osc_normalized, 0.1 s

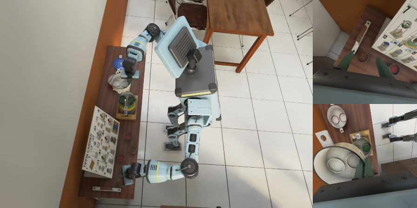R 474 27 346, 0 -1 -100, -100 -1 0, 4. L 481 621 123, 45 12 -88, 26 -97 0, 67. Base. Camera 383 841 1586, -7 -47 -88, -99 -4 10

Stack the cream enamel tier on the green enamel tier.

[0.002, 0.012, -0.028, 0.000, 0.000, 0.000, 1.00, 0.000, 0.000, 0.000, 0.000, 0.000, 0.000, -0.23, 0.000, 0.000, 0.000]
